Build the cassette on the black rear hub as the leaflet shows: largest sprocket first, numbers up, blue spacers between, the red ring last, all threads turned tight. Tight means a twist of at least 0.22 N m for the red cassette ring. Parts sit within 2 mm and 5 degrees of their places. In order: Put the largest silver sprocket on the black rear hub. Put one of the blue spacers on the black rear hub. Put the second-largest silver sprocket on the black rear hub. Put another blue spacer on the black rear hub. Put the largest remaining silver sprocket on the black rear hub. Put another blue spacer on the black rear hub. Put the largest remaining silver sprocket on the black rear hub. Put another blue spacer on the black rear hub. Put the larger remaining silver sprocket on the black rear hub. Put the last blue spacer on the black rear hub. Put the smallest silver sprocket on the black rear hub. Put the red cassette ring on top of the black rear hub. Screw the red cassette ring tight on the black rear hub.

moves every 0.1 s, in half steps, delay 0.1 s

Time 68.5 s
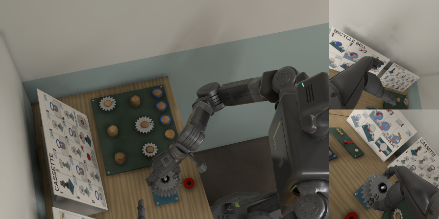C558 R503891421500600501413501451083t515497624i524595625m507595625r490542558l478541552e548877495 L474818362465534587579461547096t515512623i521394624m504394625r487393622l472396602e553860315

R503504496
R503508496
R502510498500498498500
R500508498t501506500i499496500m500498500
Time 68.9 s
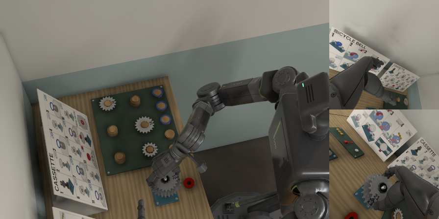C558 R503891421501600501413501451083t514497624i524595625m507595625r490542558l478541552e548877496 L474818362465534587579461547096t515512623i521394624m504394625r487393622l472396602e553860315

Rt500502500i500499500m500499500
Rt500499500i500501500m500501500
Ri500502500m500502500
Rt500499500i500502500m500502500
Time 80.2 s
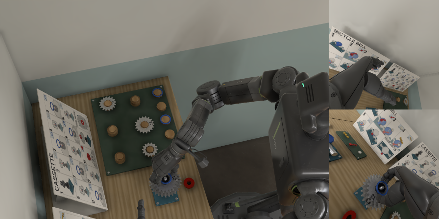C558 R503888421500600498417499444041t515518624i524574626m506574625r490541563l479539557e548876497 L474818362465534587579461547096t515512623i521394624m504394625r487393622l472396602e553860315

R503508496
hold
R503504496
R500504498
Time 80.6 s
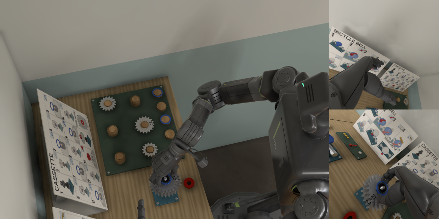C558 R503889421500600497417499444041t515518624i524574626m506574625r490541563l479539557e549877498 L474818362465534587579461547096t515512623i521394624m504394625r487393622l472396602e553860315

R500506498
R500506498
R503504496
hold
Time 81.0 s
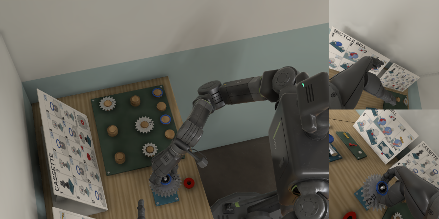C558 R503890421500600497417499444041t515518624i524574626m506574625r490541563l479539557e549877498 L474818362465534587579461547096t515512623i521394624m504394625r487393622l472396602e553860315

hold
R503502496500500498500
R503504496t500502500
Rt500501500i500499500m500499500
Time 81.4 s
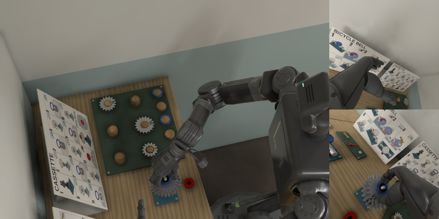C558 R503890421501600498417499444041t515518624i524574626m506574625r490541563l479539557e549877498 L474818362465534587579461547096t515512623i521394624m504394625r487393622l472396602e553860315

Rt500499500i500501500m500501500
Rt500499500i500502500m500502500
Rt500498500i500503500m500502500
Rt500497500i500503500m500503500
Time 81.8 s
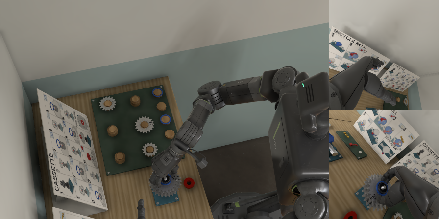C558 R503890421501600498417500444043t515517624i524576626m506576625r490541563l479539557e549877498 L474818362465534587579461547096t515512623i521394624m504394625r487393622l472396602e553860315

Rt500496500i500504500m500504500r500500501l500500501
Rm500504500r500500502l500500502
hold
Rr500500502
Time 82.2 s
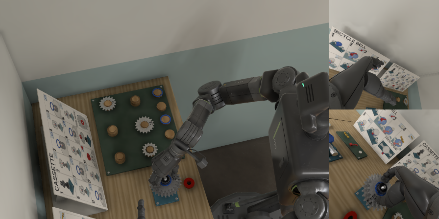C558 R503890421501600498417500444051t515514624i524579626m506579625r490541564l478539558e549877498 L474818362465534587579461547096t515512623i521394624m504394625r487393622l472396602e553860315

hold
Rr500499501
Rl501500501
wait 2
R500492498
R500484498
R501474496
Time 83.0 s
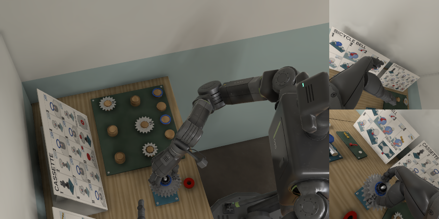C558 R503889421501600498417500444052t515513624i524580626m506581625r490540566l479539560e549877498 L474818362465534587579461547096t515512623i521394624m504394625r487393622l472396602e553860315

R502470500t500498500i500503500m500503500
R495462519t500492500i500509500m500508500
R489462547500502500500t500487500i500514500m500513500e505474559
R478472578500504500500t500486500i500514500m500514500
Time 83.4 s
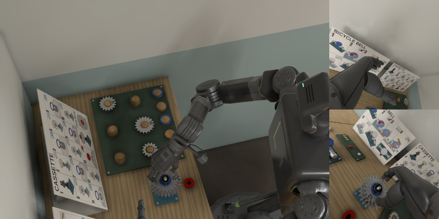C558 R502882425501600497417499444068t515506625i524589626m506588625r490540566l479539560e546873500 L474818362465534588579461547096t515512623i521394624m504394625r487393622l472396602e553860315

R475490595502508500500m500509500
R472506605502510500500
R472518605502510500500
R469530607502512500500
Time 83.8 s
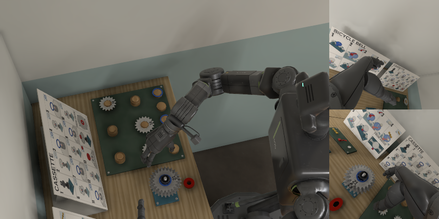C558 R497882444501600498414500449086t515497624i524597626m506597625r490540566l479539560e552871513 L474818362465534587579461547096t515512623i521394624m504394625r487393622l472396602e553860315

R470538603502512502500
R472546601502512502500
R473550597502512500500
R473554597502512500500
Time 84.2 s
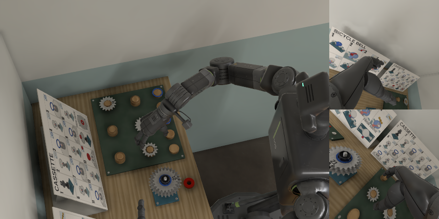C558 R491889464500600499411499455086t515496624i524597626m506597625r490540566l479539560e562870525 L474818362465534587579461547096t515512623i521394624m504394625r487393622l472396602e553860315

R473556595502510500500
R476552589502508502500
R480546580502506502500
R484540566
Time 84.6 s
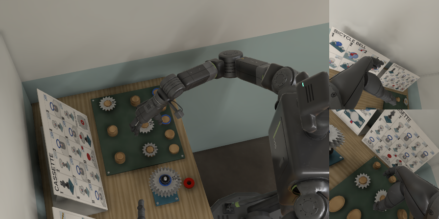C558 R485899481499600500408499461086t515496624i524597626m506597625r490540566l479539560e570869532 L474818362465534587579461547096t515512623i521394624m504394625r487393622l472396602e553860315

R486536552500502500500
R490530539
R494524523
R498514510
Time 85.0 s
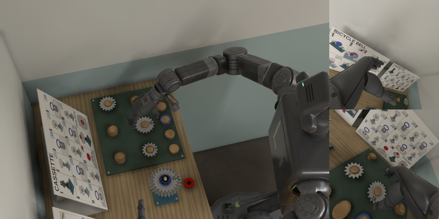C558 R483905490499600499408499461086t515496624i524597626m506597625r490540566l479539560e573869534 L474818362465534587579461547096t515512623i521394624m504394625r487393622l472396602e553860314

hold
hold
R503500496
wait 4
R503500494
hold
hold
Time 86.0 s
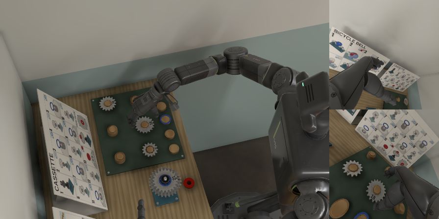C558 R483905491499600499408499461086t515496624i524597626m506597625r490540566l479539560e573869534 L474818362465534587579461547096t515512623i521394624m504394625r487393622l472396602e553860314

hold
R503516496
R500532498
R502544498
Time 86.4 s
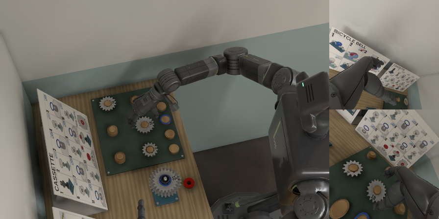C558 R483908490499600499408499461086t515496624i524597626m506597625r490540566l479539560e573870534 L474818362465534587579461547096t515512623i521394624m504394625r487393622l472396602e553860314

R503542496
R503534496
R503526496
R503514496
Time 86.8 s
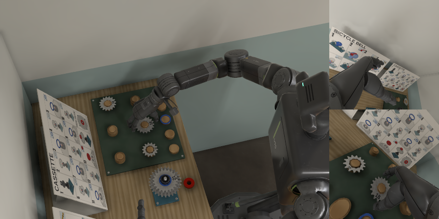C558 R483914491499600499408499461086t515496624i524597626m506597625r490540566l479539560e574872533 L474818362465534587579461547096t515512623i521394624m504394625r487393622l472396602e553860315

hold
hold
Rt500503500i500498500m500498500
Rt500508500i500493500m500492500
Rt500505500i500496500m500498500
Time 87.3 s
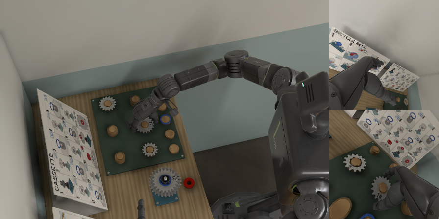C558 R483915490499600499408499461079t515500624i524594626m506594625r490540566l479539560e575872532 L474818362465534587579461547096t515512623i521394624m504394625r487393622l472396602e553860315

Rt500503500i500499500m500499500r500500499l500500499
Rt500501500i500499500m500498500r499500500l500499500
Rt500505500i500496500m500495500
Ri500497500m500495500r500500501
Rt500499500i500501500m500501500
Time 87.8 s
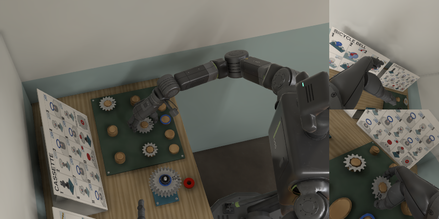C558 R483915490499600499408499461073t515503624i524591626m506591626r490540566l479539560e575872532 L474818362465534587579461547096t515512623i521394624m504394625r487393622l472396602e553860315

Rt500502500i499500500m500499500r500501499l500501499
Rt500503500r500501498l500501498
Ri500499500r500500497
Rr500500498l500500498
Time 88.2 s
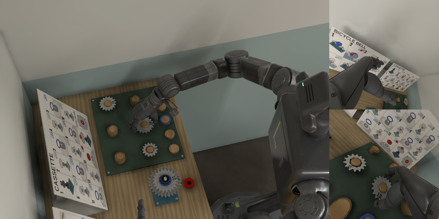C558 R483915491499600499408499461073t515504624i523591626m506591626r490541565l479540558e575872532 L474818362465534587579461547096t515512623i521394624m504394625r487393622l472396602e553860314

hold
hold
R503492496r500500499
R503484496
R503468492
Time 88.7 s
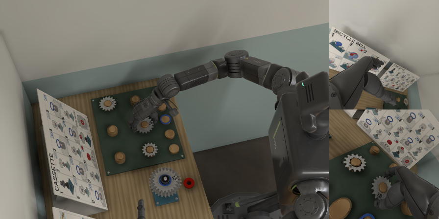C558 R483915491499600499408499461073t515504624i524591626m506591626r490540563l478539557e575872533 L474818362465534587579461547096t515512623i521394624m504394625r487393622l472396602e553860314

R504456486
R509444471
R515440454
R523438427
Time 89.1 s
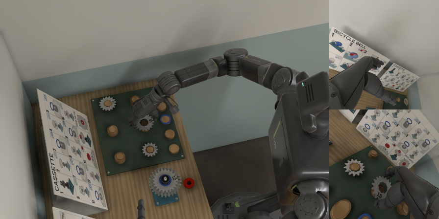C558 R483907489499600499408499461073t515504624i524591626m506591626r490540562l478539557e573870533 L474818362465534587579461547096t515512623i521394624m504394625r487393622l472396602e553860314

R528442409
R530442397
R530444395498500498500
R531444393
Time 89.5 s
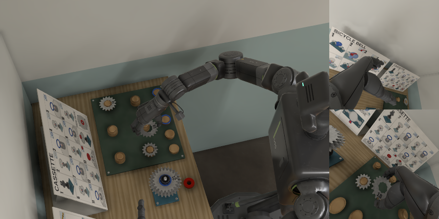C558 R488896474499600499408499462073t515504624i524591626m506591626r490540562l478539557e567871529 L474818362465534587579461547096t515512623i521394624m504394625r487393622l472396602e553860314

R532446394
R533452392
R533460390
R534472384498500500500
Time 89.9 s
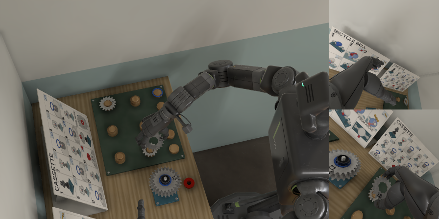C558 R494885452500600499408499462073t515504624i524591626m506591626r490540562l478539557e554872515 L474818362465534587579461547096t515512623i521394624m504394625r487393622l472396602e553860315

R534486384
R533498390
R532508400
R525520419
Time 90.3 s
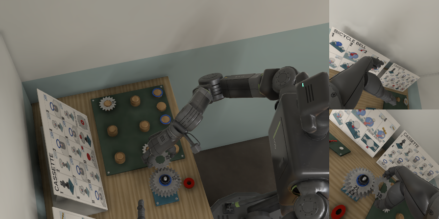C558 R500882431500600498408499462073t515504624i524591626m506591626r490540562l478539557e547874499 L474818362465534587579461547096t515512623i521394624m504394625r487393622l472396602e553860315

R519530440
R511534465
R507530483
R503520492
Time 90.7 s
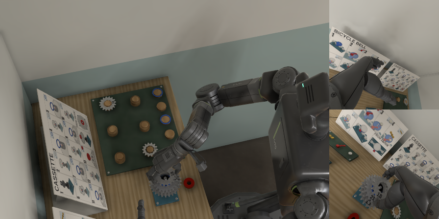C558 R504886421500600498408499462073t515504624i524591626m506591626r490540562l478539557e547877494 L474818362465534587579461547096t515512623i521394624m504394625r487393622l472396602e553860315

hold
hold
hold
hold
R500502498
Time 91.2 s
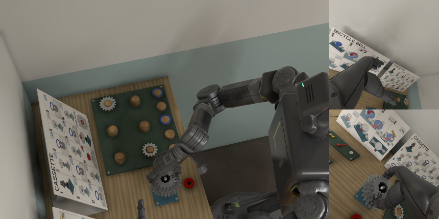C558 R504889421500600498408499462073t515504624i524591626m506591626r490540562l478539557e548878494 L474818362465534588579461547096t515512623i521394624m504394625r487393622l472396602e553860315

R500504500
R500506500
R500506498
R503506496
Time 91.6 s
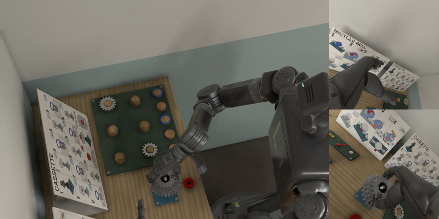C558 R503889421500600498408499462073t515504624i524591626m506591626r490540562l478539557e548878494 L474818362465534587579461547096t515512623i521394624m504394625r487393622l472396602e553860315

R503506496
hold
R500504498
R500506498
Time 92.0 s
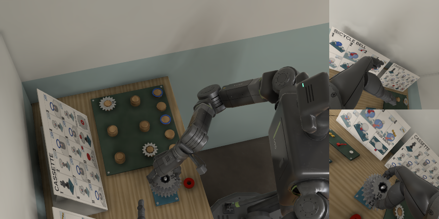C558 R504890421500600498408499462073t515504624i524591626m506591626r490540562l478539557e549878494 L474818362465534587579461547096t515512623i521394624m504394625r487393622l472396602e553860315

hold
R503506496
hold
R503504496
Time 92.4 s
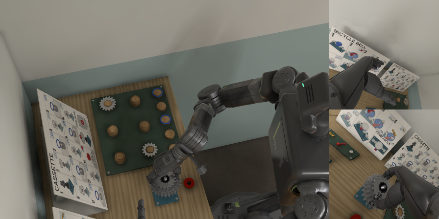C558 R503890421500600498408499462073t515504624i524591626m506591626r490540562l478539557e549879494 L474818362465534587579461547096t515512623i521394624m504394625r487393622l472396602e553860315

hold
hold
R503502496506500503500
R503504494512500504500t500502500
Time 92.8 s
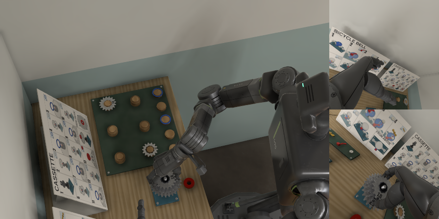C558 R503891421499600499408499462073t515504624i524591626m506591626r490540562l478539557e549879494 L474818362465534587579461547096t515512623i521394624m504394625r487393622l472396602e553860315

R503504494512500504500t500501500m500499500
Rt500499500i500501500m500501500
Rt500499500i500502500m500502500
Rt500498500i500503500m500503500
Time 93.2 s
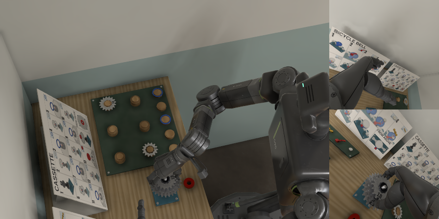C558 R504891421497600503408499462074t515503624i524592626m506592625r490540562l478539557e548878493 L474818362465534588579461547096t515512623i521394624m504394625r487393622l472396602e553860315

Rt500497500i500503500m500503500
Rt500495500i500504500m500504500
Rt500495500i500502500m500502500r500500501l500500501
Rt500497500r500500502
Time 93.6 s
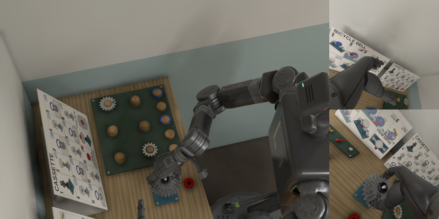C558 R504891421498600503408499462082t515499624i524596626m506596626r490540562l478539557e548878493 L474818362465534587579461547096t515512623i521394624m504394625r487393622l472396602e553860315

Rl500500502
Rr500500502
Rl501500501
Rl501500501
Rr500500501
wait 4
R500502498
hold
hold
R502492498e504494527
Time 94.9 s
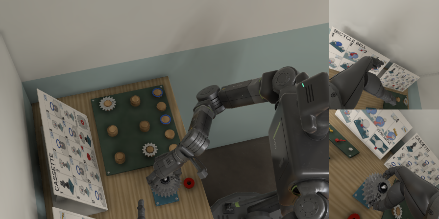C558 R503891421498600503408499462084t515497624i524596626m506596626r490540566l479539560e548878493 L474818362465534587579461547096t515512623i521394624m504394625r487393622l472396602e553860315

R502482498e498490526
R502470498e495486521
R502466500t500504500i500498500m500498500e497486522
R503460523500502500500t500509500i500493500m500492500
